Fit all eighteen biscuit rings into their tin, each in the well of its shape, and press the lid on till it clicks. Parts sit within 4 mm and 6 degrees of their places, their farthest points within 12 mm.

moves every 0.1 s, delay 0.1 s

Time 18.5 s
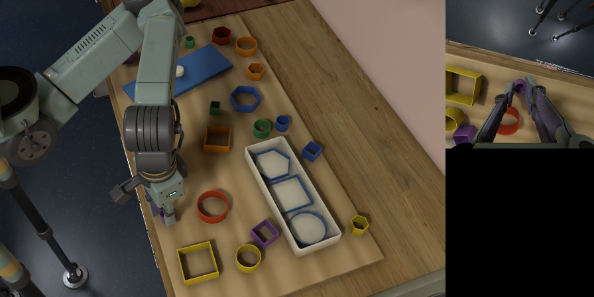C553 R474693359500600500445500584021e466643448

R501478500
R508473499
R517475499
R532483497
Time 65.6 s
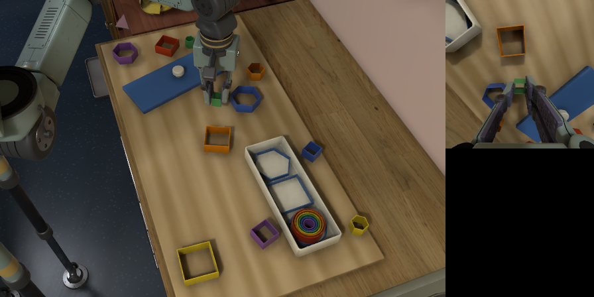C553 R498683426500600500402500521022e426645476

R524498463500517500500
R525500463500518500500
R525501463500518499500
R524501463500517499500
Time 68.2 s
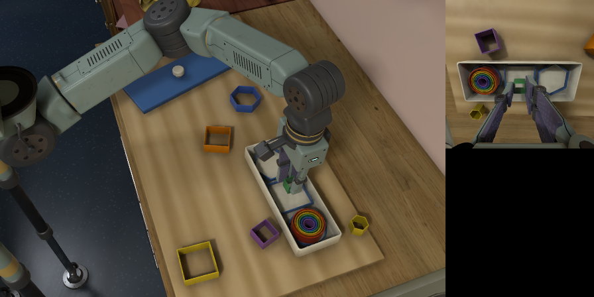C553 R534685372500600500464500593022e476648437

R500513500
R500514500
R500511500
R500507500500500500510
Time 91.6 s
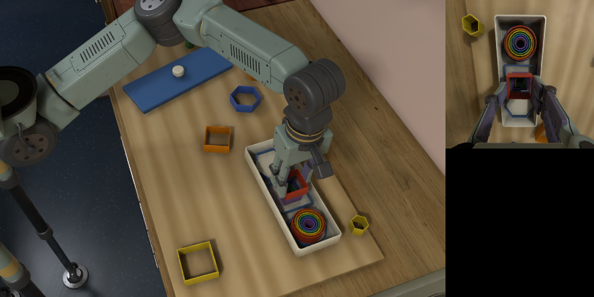C553 R534684372500600500407500464046e473640436

R500510500
R500513500
R500514501
R500511501
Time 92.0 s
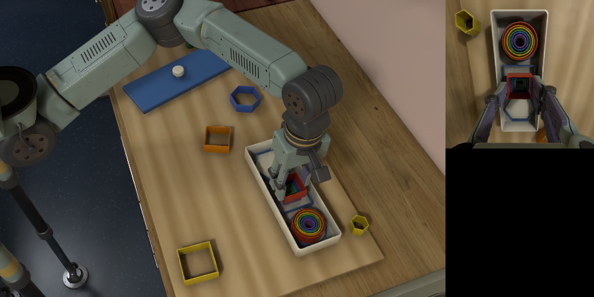C553 R534688372500600500407500464046e473641437

R500507500500500500510
R500503499500500500503
hold
hold
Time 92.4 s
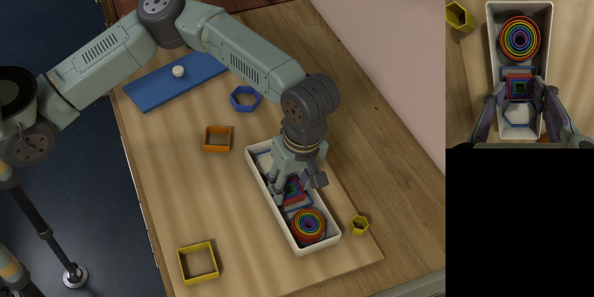C553 R534692372500600500407500464049e474643438

hold
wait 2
R500491500
R499482502
R496482509500498500500
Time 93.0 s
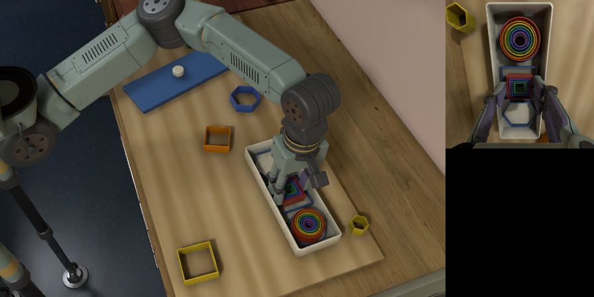C553 R534691372500600500407500464049e474642438

R492488519500496500490
R485492533500495500500
R479494544500495500500
R476497550500495500500
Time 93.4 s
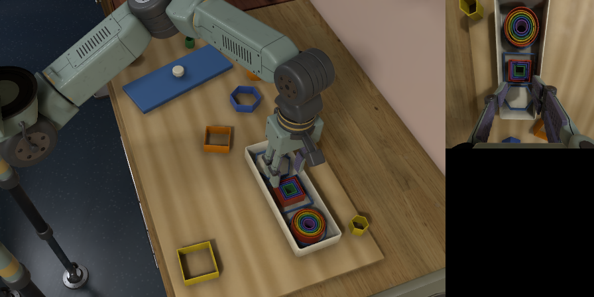C553 R530685380500600500408500460044e468639444

R476499550500495500500
R476501550500495501500
R477501549500495501500
R477500550500495501500
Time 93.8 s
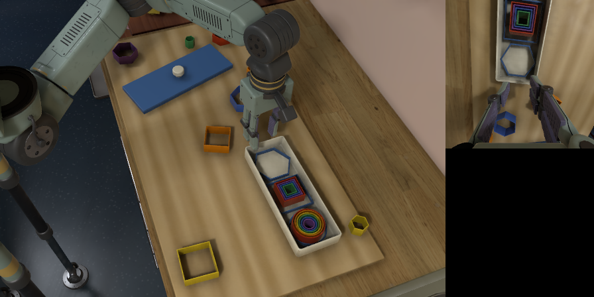C553 R518684404501600500412500452039e448640463

R476500551500495501500
R476500549500496501500
R476500551501495501500
R477500550501495500500
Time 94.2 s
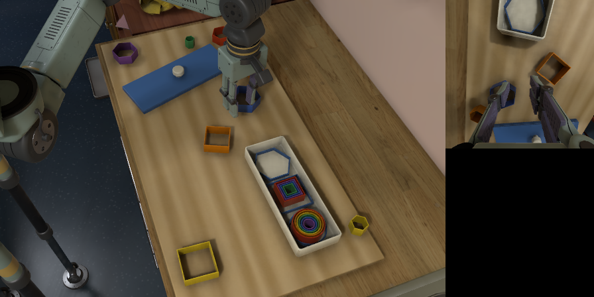C553 R508684427500600500416500446039e430643473

R477500549500495500500
R477500549500495501500
R477500549500495501500
R476501551501495501500
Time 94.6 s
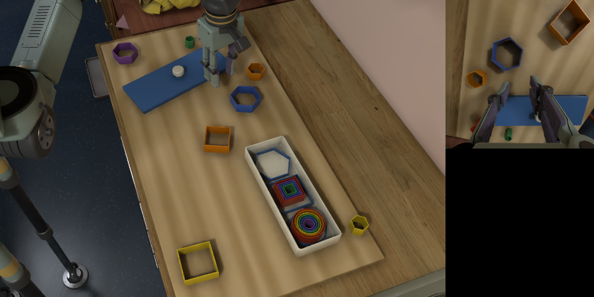C553 R499684446500600499420500440039e417645478

R477500550501495500500
R477500549500495500500e466493499
R477500549500495500500e468491497
R479501545501495500500e476497498
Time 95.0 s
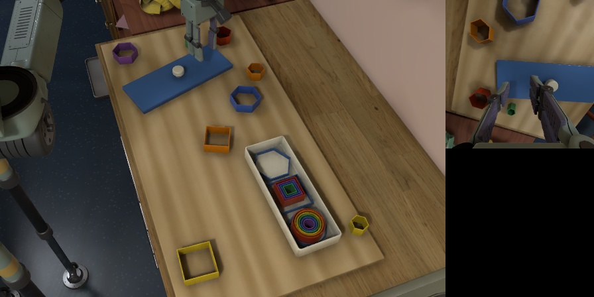C553 R488684468500600499424500434039e402647480

R483503536501496501500
R489505523501497501500
R494506512500497500500
R498505505
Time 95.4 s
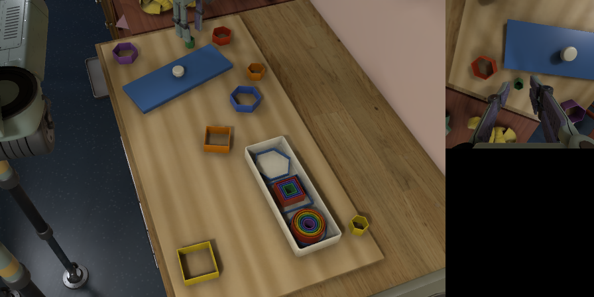C553 R481685484500600500429500429039e393647479

R500504501
hold
hold
hold
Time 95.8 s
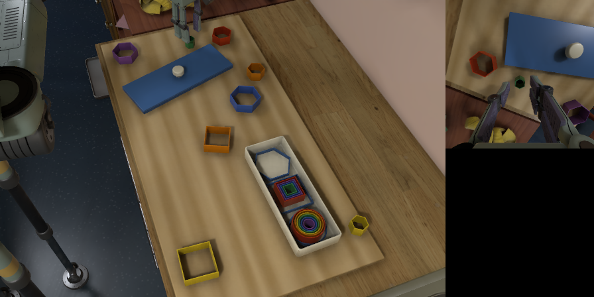C553 R480687485500600500430500429039e393648480

R500505501
R499510501500501500500
R499513500
R500513500500500500494
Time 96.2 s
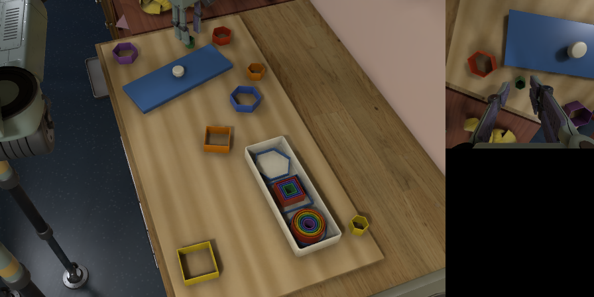C553 R480689485500600500429500429039e392649480

R500509500
R500505500
hold
hold
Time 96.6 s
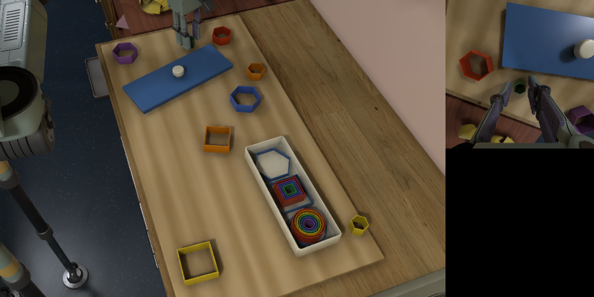C553 R480693485500600500429500429033e392651480

R500500500500500500486
hold
hold
hold
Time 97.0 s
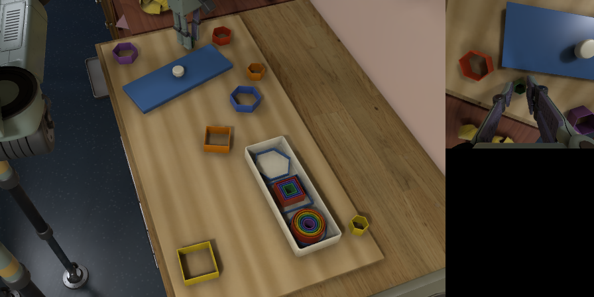C553 R480693485500600500429500429022e392651480

hold
R500500500500500500496
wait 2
R500489500
R500479499
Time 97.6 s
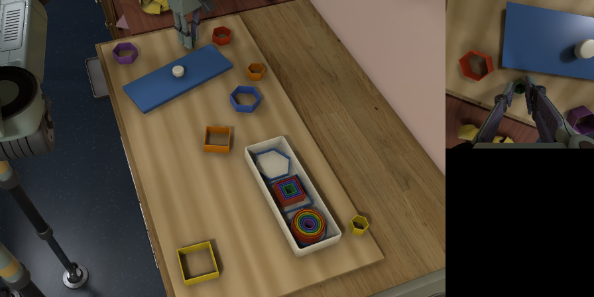C553 R480693485500600500429500429022e392651480

R503473493
R508474484
R516483470500499500500
R522492458500498500500
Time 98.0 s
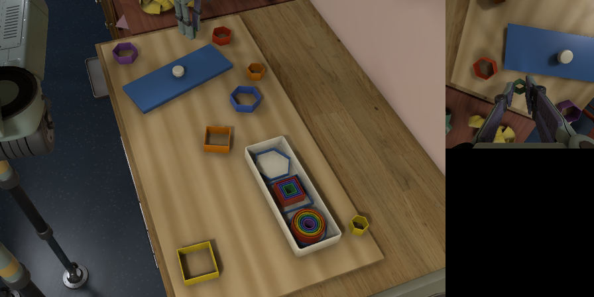C553 R484681478500600500430500429022e396644479

R524497452
R524499451500499500500
R523500451500498500500
R524501452
